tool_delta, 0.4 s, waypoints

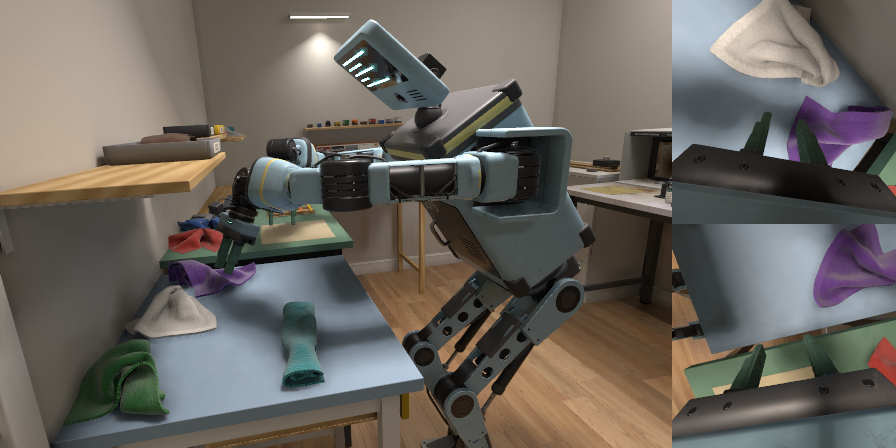R -173 273 1116, -5 97 -23, -98 -9 -19, 54. L -287 322 889, -38 90 -21, -66 -10 74, 35. Base. Camera 1162, -1 25 97, 100 5 0

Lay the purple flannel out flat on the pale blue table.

R500500500 L500544522497508519497 B500500500
